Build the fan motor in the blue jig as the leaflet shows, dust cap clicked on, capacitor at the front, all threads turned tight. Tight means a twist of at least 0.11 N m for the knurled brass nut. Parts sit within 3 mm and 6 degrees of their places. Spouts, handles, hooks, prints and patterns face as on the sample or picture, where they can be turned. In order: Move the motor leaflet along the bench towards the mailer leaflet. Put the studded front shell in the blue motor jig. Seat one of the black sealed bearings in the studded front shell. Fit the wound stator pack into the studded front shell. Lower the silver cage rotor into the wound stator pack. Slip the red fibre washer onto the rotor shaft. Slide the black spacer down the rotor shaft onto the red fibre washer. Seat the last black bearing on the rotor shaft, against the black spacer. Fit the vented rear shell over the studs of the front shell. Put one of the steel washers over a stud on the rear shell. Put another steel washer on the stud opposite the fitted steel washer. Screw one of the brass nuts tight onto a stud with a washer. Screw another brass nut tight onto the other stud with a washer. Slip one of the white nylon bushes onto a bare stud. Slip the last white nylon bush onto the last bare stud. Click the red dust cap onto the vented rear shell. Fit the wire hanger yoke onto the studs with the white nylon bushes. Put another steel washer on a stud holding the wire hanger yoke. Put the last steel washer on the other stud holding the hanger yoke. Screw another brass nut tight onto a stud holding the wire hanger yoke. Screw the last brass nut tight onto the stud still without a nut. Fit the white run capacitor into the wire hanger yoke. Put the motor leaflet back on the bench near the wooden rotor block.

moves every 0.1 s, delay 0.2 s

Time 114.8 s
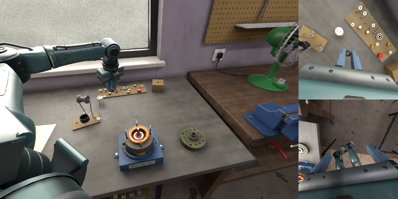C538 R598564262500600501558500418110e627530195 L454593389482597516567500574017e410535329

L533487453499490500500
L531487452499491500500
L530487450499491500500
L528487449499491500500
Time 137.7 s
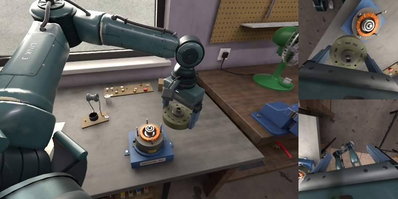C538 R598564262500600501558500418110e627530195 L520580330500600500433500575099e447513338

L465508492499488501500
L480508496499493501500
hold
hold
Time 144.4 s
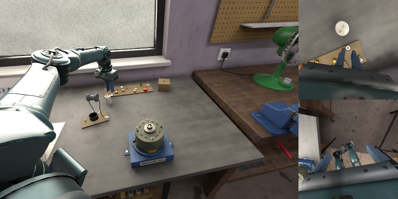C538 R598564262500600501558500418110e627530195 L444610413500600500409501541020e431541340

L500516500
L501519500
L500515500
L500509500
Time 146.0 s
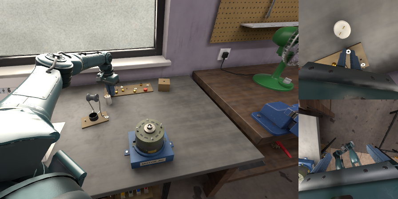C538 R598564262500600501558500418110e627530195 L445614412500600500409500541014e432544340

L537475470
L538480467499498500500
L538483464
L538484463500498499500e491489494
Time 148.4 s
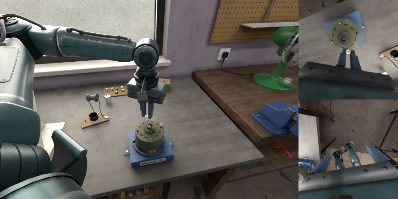C538 R598564262500600501558500418110e627530195 L498585336500600500406500533014e423521334

L500508500
L500507500
L500505500
hold
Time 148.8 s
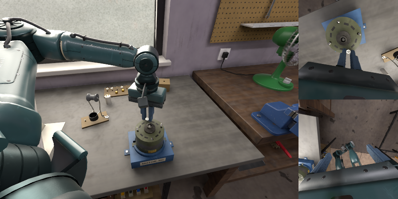C538 R598564262500600501558500418110e627530195 L498589336500600500406500533014e424523335

hold
hold
hold
L500500500500500500505
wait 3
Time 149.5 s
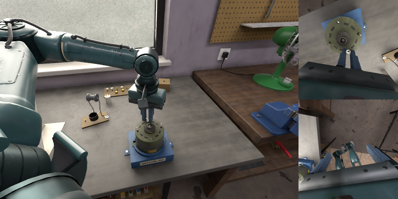C538 R598564262500600501558500418110e627530195 L498590336500600500406500533015e424523335

L499493503499502500500
L496481508499505500500
L493479516498510500500e493494495
L490488523497516501500
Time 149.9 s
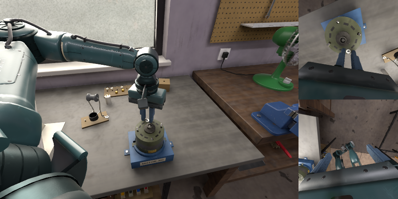C538 R598564262500600501558500418110e627530195 L498589336500600499406500534019e424523335

L488498527497519502500
L487503529497520502500
L487505528498520502500
L488506528498520503500
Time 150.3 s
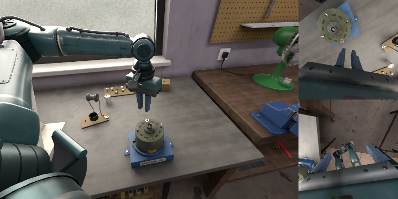C538 R598564262500600501558500418110e627530195 L494584345498600496415501552019e422522333

L488507529498520503500
L488507529498519503500
L487507528498520503500
L487506528498520503500
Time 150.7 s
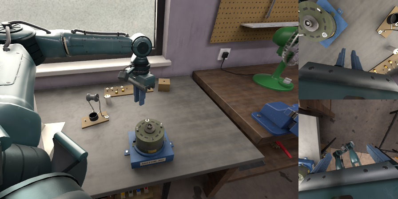C538 R598564262500600501558500418110e627530195 L489586357493600493433501574019e423525335

L488506528499520503500e509499504
L488506528499520503500
L488507528499520504500
L487507529499520504500
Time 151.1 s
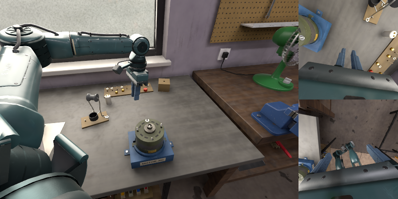C538 R598564262500600501558500418110e627530195 L484589369487599493456501590019e426526336

L487506529500520504500
L487507529500520503500
L488507528500519503500
L488507528501519504500
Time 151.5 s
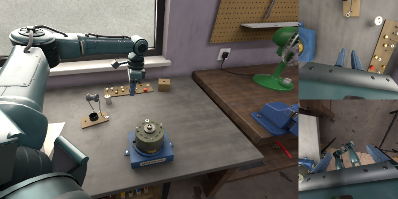C538 R598564262500600501558500418110e627530195 L478592381481598496484501599019e430527338

L488506528501520504500
L487506528501520504500e509502503
L488506529501520503500e509500502
L487507529502520503500
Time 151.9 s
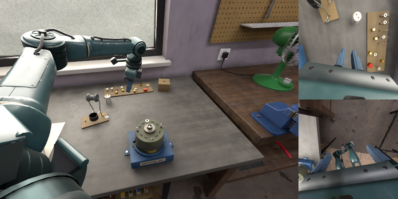C538 R598564262500600501558500418110e627530195 L473595393475597502512501599019e434529340

L488507528502520504500
L487507528502520504500
L488506529502520503500
L487506529503520503500
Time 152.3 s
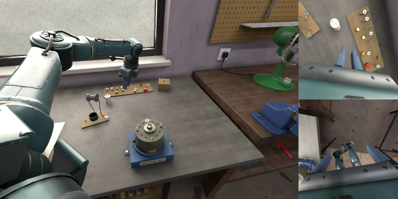C538 R598564262500600501558500418110e627530195 L468597405473596511539501592019e437530341

L488506528503519503500
L487507529503520503500
L488507528503520503500
L487507529503520503500
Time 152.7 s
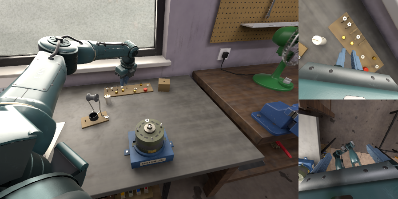C538 R598564262500600501558500418110e627530195 L462600417473594522564500577019e439534342

L489509527503518502500
L490514524503516501500
L493514517503512501500
hold
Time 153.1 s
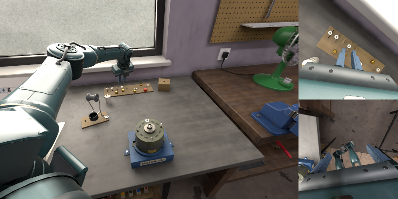C538 R598564262500600501558500418110e627530195 L457603429477592532582500557019e441538343

L499501502501502500500
hold
hold
L500509500
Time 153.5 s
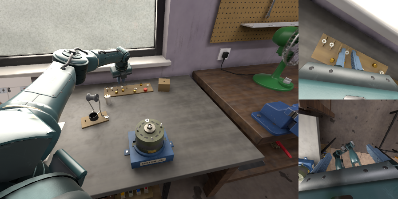C538 R598564262500600501558500418110e627530195 L455607433481591537588500547019e442542343

L500518500
L500521500
L500516501
L500510500
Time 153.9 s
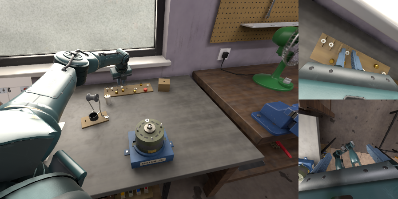C538 R598564262500600501558500418110e627530195 L455611433481591537588499547019e443544343

L500505500
hold
hold
L501500500500500500492
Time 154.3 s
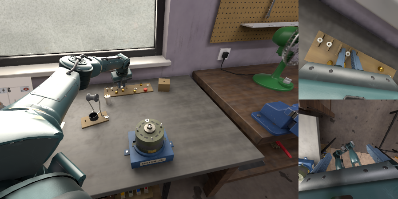C538 R598564262500600501558500418110e627530195 L455615433481591537588499547019e444546343

hold
hold
hold
hold
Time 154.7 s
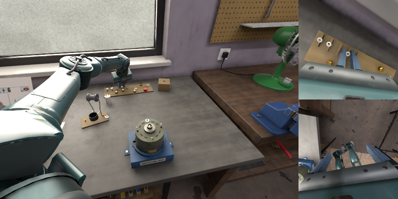C538 R598564262500600501558500418110e627530195 L455615433481591537588499547014e445547343

hold
L500489498e496490501
Re500498499 L502479494e489481499
L507473483500500500500
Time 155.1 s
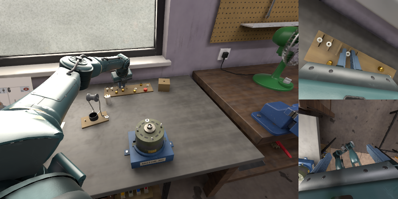C538 R598564262500600501558500418110e627530195 L455615433481591537588500547014e445547343

L511476470
L515478460
L518482454
L519485451
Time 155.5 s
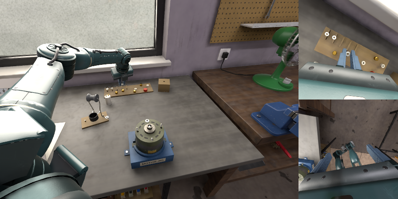C538 R598564262500600501558500418110e627530195 L459605424481591537588500547014e435538341

L519486451499501500500e479486489
L519486451e483488490
L520485450
L520485450
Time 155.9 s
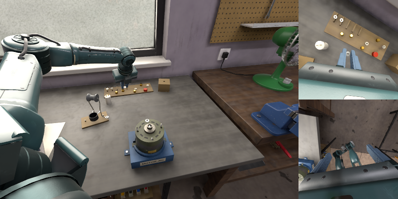C538 R598564262500600501558500418110e627529195 L467598404481591537589500546014e423531336

L520486451
L520486451
L520485450
L520485450e504490500
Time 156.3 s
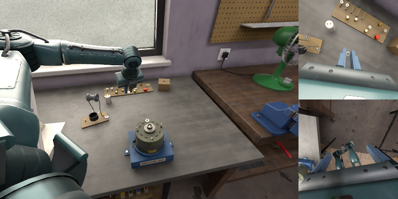C538 R598564262500600501558500418110e627530195 L475592383481591537589500546014e418528333

L520486450e508486501
L520486452
L520485451499501500500
L520486451
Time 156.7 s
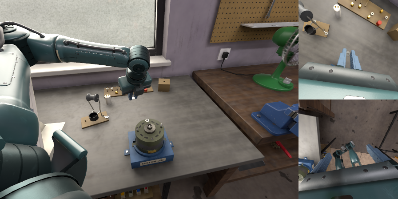C538 R598564262500600501558500418110e627530195 L483586363481591537589500546014e419524333

L520486450
L521489450
L521492450e538479504
L520497449e542479503
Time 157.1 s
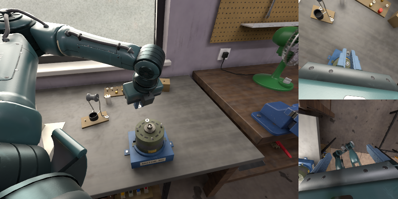C538 R598564262500600501558500418110e627530195 L491580342481591537589500545014e427519335

L520502449e548482502
L518509456499501500500
L515515464
L510514478
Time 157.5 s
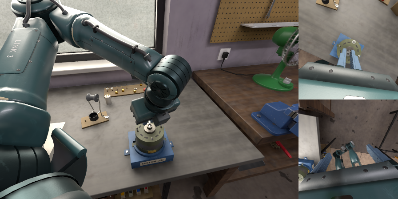C538 R598564262500600501558500418110e627530195 L499579322481591538589500545014e443511336

L504507491
L501501498500500500500
hold
L501500500
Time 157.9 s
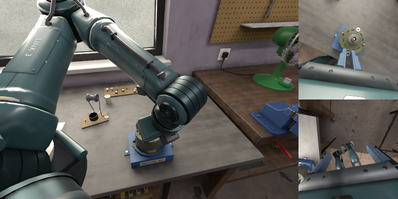C538 R598564262500600501558500418110e627530195 L502583314481591537590500544014e456510337

hold
hold
L498505505
L496510510
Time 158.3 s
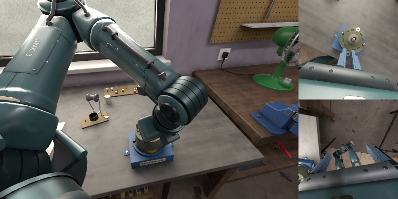C538 R598564262500600501558500418110e627530195 L502583314481591538590501544014e456510337

L496512508
L498510503
L500509500
L500507500
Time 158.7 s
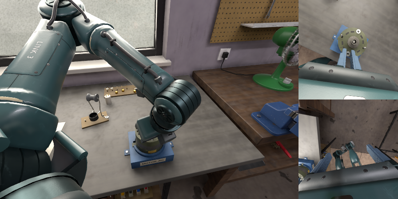C538 R598564262500600501558500418110e627530195 L501587317481591537590501544014e454512338

L500504500
hold
L500501500
hold
L500501500500500500505
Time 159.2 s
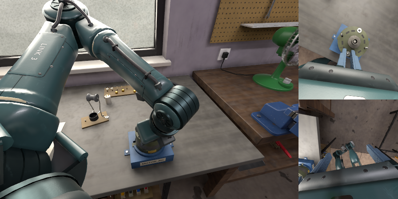C538 R598564262500600501558500418110e627530195 L501589317481591538590500544014e455514338

hold
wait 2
L499499500
L499487502499500500500
L498474508499500500504
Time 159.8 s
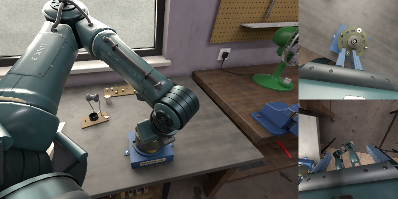C538 R598564262500600501558500418110e627530195 L501589317481591538590500544018e455514338

L495471523499500499500
L491478539498501499500
L488491551498501499500e455510496
L487503553498502499500
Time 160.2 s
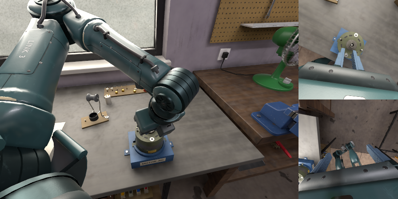C538 R598564262500600501558500418110e627530195 L500581321481591537590501544023e448511337

L488510553498502499500
L488514553498502499500
L488517552498501499500
L488518552498501499500
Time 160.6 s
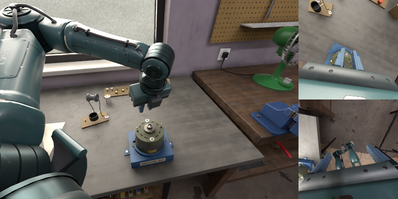C538 R598564262500600501558500418110e627530195 L495581343484593533591501542023e431517336

L488518552498502499500e491510499
L489517552498502499500
L489517552498502499500
L489518552498501499500
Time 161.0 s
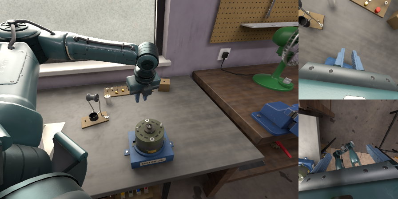C538 R598564262500600501558500418110e627530195 L490588364486594530592501540023e425524335

L489518552498501498500
L489518553499502498500
L489518553499502499500
L490518552498502499500
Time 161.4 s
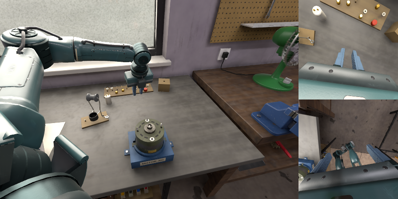C538 R598564262500600501558500418110e627530195 L485594386488596526592501539023e426528337

L491518552498502499500e531512511
L491518550498502499500e536515510
L492520542499501499500e536520509
L495521532e533523507
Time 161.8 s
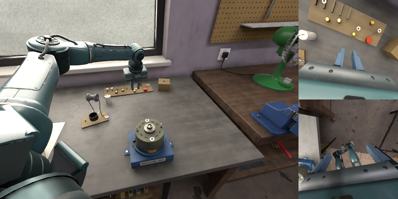C538 R598564262500600501558500418110e627530195 L480602408490597523593500536023e435533341

L499514518500501499500e522514503
L502506506
hold
hold
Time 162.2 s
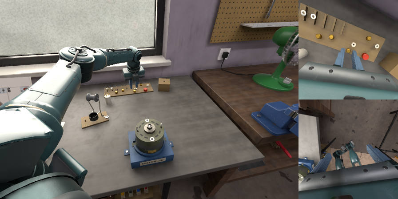C538 R598564262500600501558500418110e627530195 L477609421492597522594500535023e448541343

hold
L500500500
L500504500
L500511500
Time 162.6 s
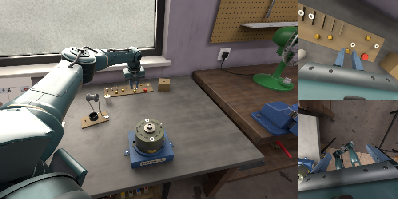C538 R598564262500600501558500418110e627530195 L477609421492597522594500535023e449541344

L501515500
L501514500
L501510499
L500506500
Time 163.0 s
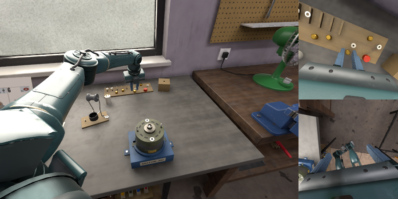C538 R598564262500600501558500418110e627530195 L477614421492597522594500535023e449543344

L500503500
hold
hold
L500500500500500500477
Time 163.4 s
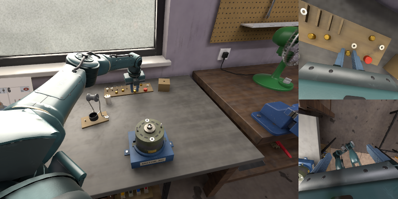C538 R598564262500600501558500418110e627530195 L477616421492597522594500535023e450544344

hold
hold
hold
hold
hold
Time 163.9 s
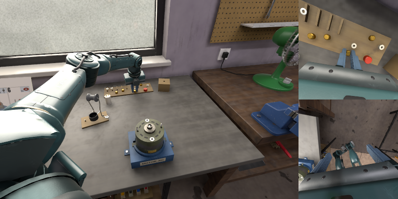C538 R598564262500600501558500418110e627530195 L477616421492597522594500535014e450544344

hold
L502487490
L505475479
L508472465
L510477455
L512481449e468480490
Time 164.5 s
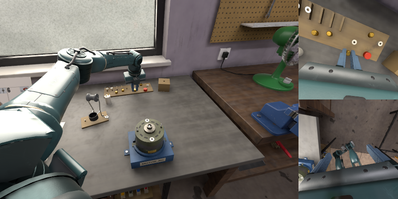C538 R598564262500600501558500418110e627530195 L478611417492597522594499535014e444540343

L512481449e476482491
L512482448
L512482449
L513481448499501501500
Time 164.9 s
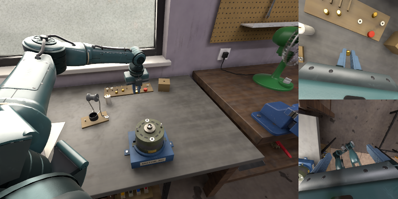C538 R598564262500600501558500418110e627530195 L483602398492597523594499535014e431531339

L513481448
L513481448
L512482449e496489496
L513481449e500487497
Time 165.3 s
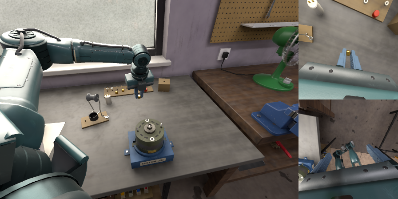C538 R598564262500600501558500418110e627530195 L488594376492597523594500534014e424528336

L513481449499501500500e504489499
L513481449e507486499
L512483450e511485500
L511490455
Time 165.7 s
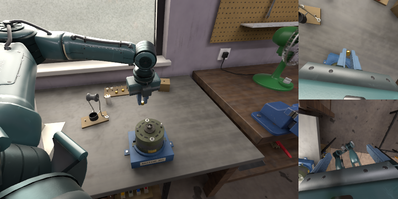C538 R598564262500600501558500418110e627530195 L493586355492597523594500533014e423523335

L510497463
L506501479
hold
hold
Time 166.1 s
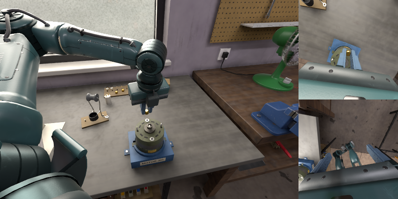C538 R598564262500600501558500418110e627530195 L497582337492597523594500533014e428518335

hold
L499505504
L499511506
L499512505
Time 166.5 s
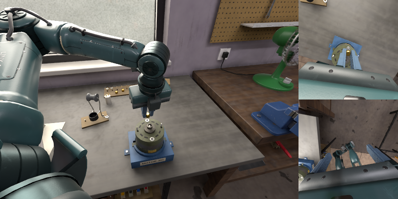C538 R598564262500600501558500418110e627530195 L498582334492597522594501533014e429518335

L500509502
L500507501
L500506500
L500504500
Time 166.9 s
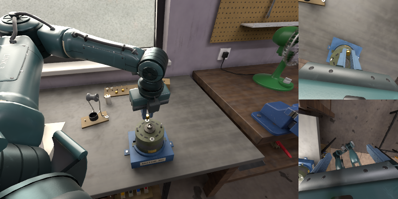C538 R598564262500600501558500418110e627530195 L498586336492597522594501533014e429520336

hold
hold
L500500500500515500500
L501500500500529500500
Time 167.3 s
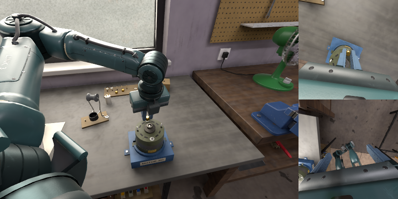C538 R598564262500600501558500418110e627530195 L498588336492597522594501533014e429521336

L501500500500536500500e483505495
L501500500500530500510
L500500500499498500507
L499500499498465500500e514492504
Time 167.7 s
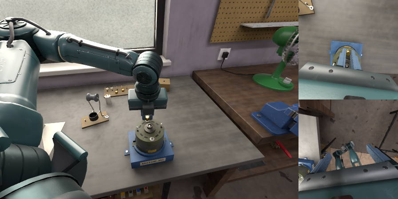C538 R598564262500600501558500418110e627530195 L498588336500597523600500500014e425523335

L499499499497446499500
L499499499497443499500
L499500499497443498500e514497504
L499500499498443498500
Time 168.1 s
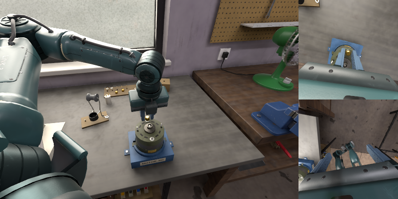C538 R598564262500600501557500418110e627530195 L498587336493598520595500533021e428521336

L500500499498443498500e505497501
L500500499499442497500
L500500499500443497500
L500500499500443497500e493500498
